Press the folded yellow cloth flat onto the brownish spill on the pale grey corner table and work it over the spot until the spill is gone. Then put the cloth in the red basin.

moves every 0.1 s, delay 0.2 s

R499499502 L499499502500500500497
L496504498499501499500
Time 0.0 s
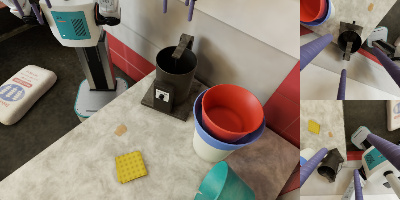C554 R383624455500600500400500502116e307596506 L533624458500600500400500502116e452598499

L493512491498503498490
L488523482497506497500
R497500500 L483532475496509496493e468514477
L481537471495510496500e465518475
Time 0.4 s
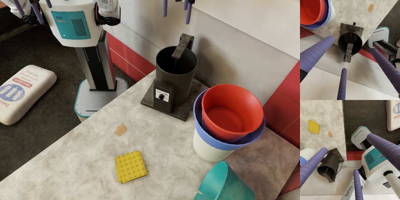C554 R384624455500600500400500502116e307596506 L532628454502600498400502505106e449599497

L482538471495510495493e467519477
L483538471495509495500e469519480
L482538472495509495500e471520483
L486527480496507497500e480511492
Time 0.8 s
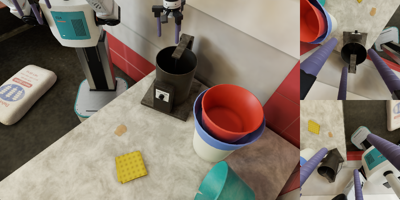C554 R383625454500600500400500502116e307596506 L524646441507599490402509520092e434606487

L493510492498503499500e495497505
Le504487514
R500499503 Le506486516
Le507486516
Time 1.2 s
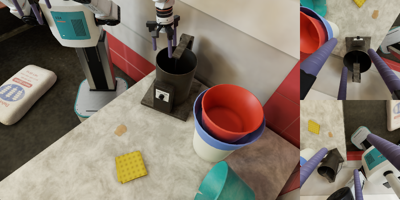C554 R383625454500600500400500502116e307596506 L520655433510598485405514527092e426610485

L499499501e508487516
Le509488516
Le510488516
Le510488516
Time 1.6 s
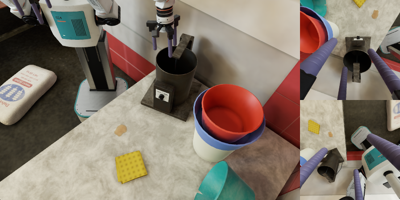C554 R383624455500600500400500502116e307596506 L520655434510598485405513527092e429603493

L498501499499501499493e509490514
L491516488498505498500e498498504
L484531476496508496487e490504496
L481538469495510495500
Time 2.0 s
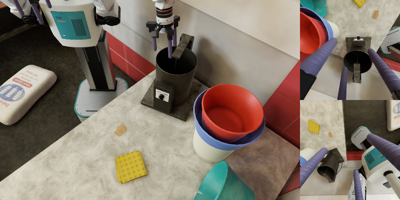C554 R383624455500600500400500502116e307596506 L519657433510598484405515528088e433598500

L480538469495510495493
L481538471494510495500
L482538472494510495493e488511486
L482538471494510496500e490513484
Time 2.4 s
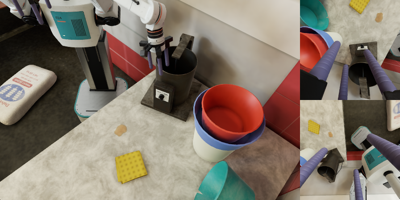C554 R383625454500600500400500502116e307596506 L512672421513596477411522539072e428600498

L481538470494510496493
L482538470494510495500e501508489
L481538470494510495493e508505490
L481538470494510496500
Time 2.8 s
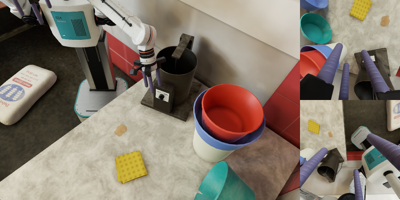C554 R383624455500600500400500502116e307596506 L504689407515593467419531550057e424605492

L482538470494510496494
L482539471494509495500
L481539471495508496495e508516480
L482540472495508496500e512518478
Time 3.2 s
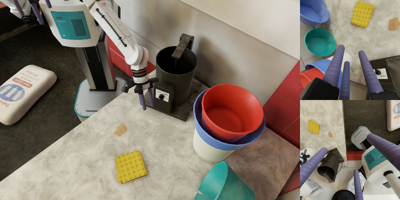C554 R383624455500600500400500502116e307596506 L495709392516589457432541560044e427607487

L483541473495508496496e516518478
L484541475496507497500e519520478
L484541475496506498500e521523477
L485543475496505498500
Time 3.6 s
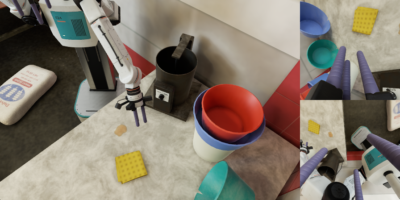C554 R383624455500600500400500502116e307596506 L487728379515585450442549565035e432614478

L485543476497504498496
L485544477497503498500
L486544478497503499500
L487545480498502499500
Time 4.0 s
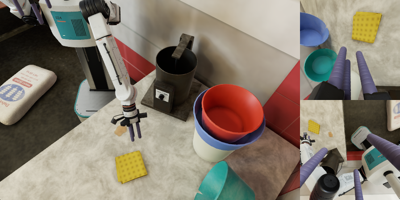C554 R383624455500600500400500502116e307596506 L482745369514583446448553567031e440625469

L489543481
L490534485499501500500
L493523491
L497511496
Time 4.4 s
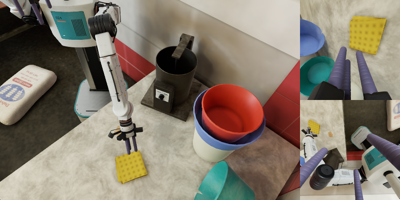C554 R383624455500600500400500502116e307596506 L475767359513582444451555568031e446641460

L499502500
hold
hold
hold
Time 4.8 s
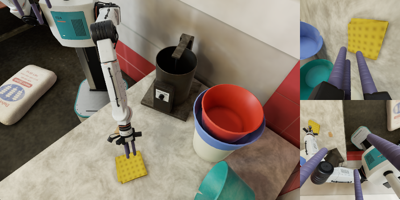C554 R383624455500600500400500502116e307596506 L474772357513581443451555568031e448647457

hold
hold
L500498503
hold
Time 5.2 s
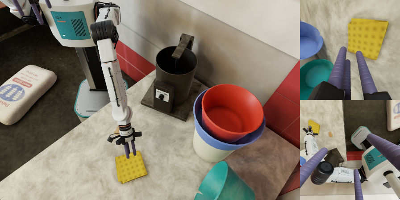C554 R383624455500600500400500502116e307596506 L474772357513581443451555568031e448647457

hold
hold
hold
L500505495e480516494
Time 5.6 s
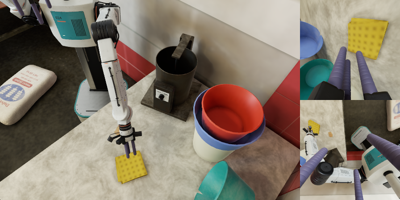C554 R383624455500600500400500502116e307596506 L474772357513581443451555567031e449646458

L501512487501500500500e466533489
L500518480
L500522475501499499500
L501523475502499499500
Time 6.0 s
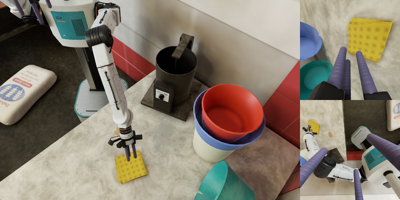C554 R383624455500600500400500502116e307596506 L475775354513582444451554568031e442653455

L500522477502500500500
L501522484
L501525493
L501521499
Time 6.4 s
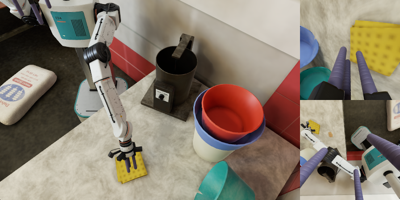C554 R383625455500600500400500502116e307596506 L475786342513584447451552570031e435676452

L501515501
L500510501
L500508502500500500500
L499510503
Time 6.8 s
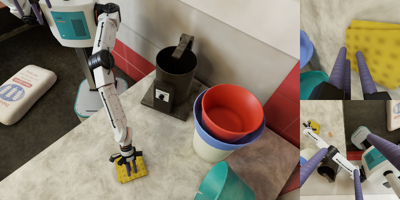C554 R383624455500600500400500502116e307596506 L475795340513583446451552569031e438687452

hold
hold
hold
L497508507504500502500
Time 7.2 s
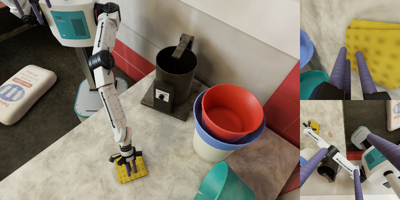C554 R383624455500600500400500502116e307596506 L475795340514583446451553569031e438689453

L495506513507500503500
L491505522507500503500
L488505530507500503500e487485499
L487504533506499502500e483483500
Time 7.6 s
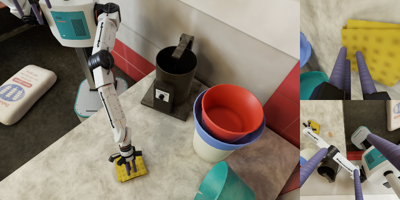C554 R383625455500600500400500502116e307596506 L474795341513586450451549572030e438688452

L487503534505499502500e484480501
R499499501 L487504534505500502500
L488504534505500501500
L488504535505500501500
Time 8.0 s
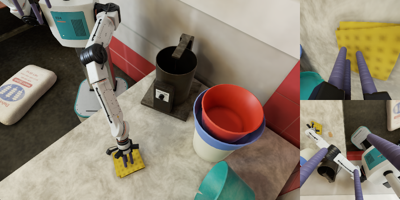C554 R383624455500600500400500502116e307596506 L469795353511590458449542575031e430678453

L488504534505500501500
L488504534505499501500
L488504534505499501500
L489504531505500501500
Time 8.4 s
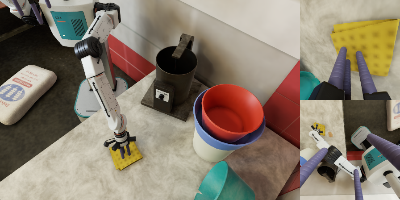C554 R383624455500600500400500502116e307596506 L464796366510592463449537578031e426668454

L491504525505500501500
L494503517e500498500
L497503509
hold
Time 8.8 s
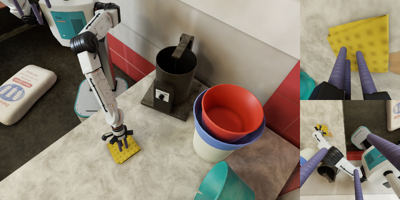C554 R383624455500600500400500502116e307596506 L460796378510594468449532580031e422662456

hold
L499493503
L500484501500502500500
L501481493500508498500
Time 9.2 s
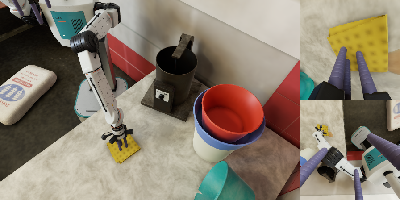C554 R383624455500600500400500502116e307596506 L459796379510595470449531580031e423661456

L502487489500513496500
L503494486500515495500
L502499485500515495500
L501504488500513496500
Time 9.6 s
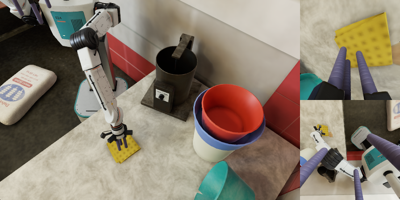C554 R383624455500600500400500502116e307596506 L460790376510594468462533586031e424657456

L501508492499510497500
L500511499499506498500e502514497
L498511504
L496509508500500500500
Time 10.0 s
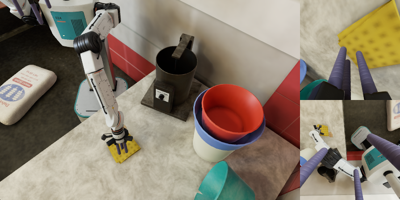C554 R383624455500600500400500502116e307596506 L460793371509594467480535592031e427661455

L496507513501499500500
L494503519502500500500
L491503526503500500500
L490504529504500501500
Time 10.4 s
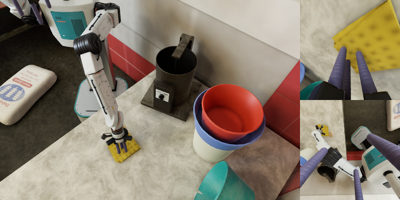C554 R383624455500600500400500502116e307596506 L459796374509594467480534592031e426663455

L490504529505500501500
L490504530504500500500
L490503530504500500500e491494503
L490504531505500501500e490496503
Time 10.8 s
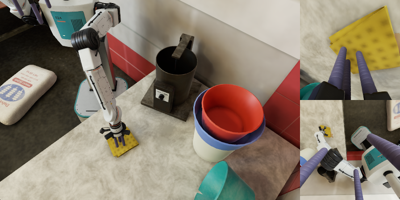C554 R383624455500600500400500502116e307596506 L456796384508595471480530593031e425657456

L490504530505500501500
L491504527505501500500
L492504523504501500500
L495503516
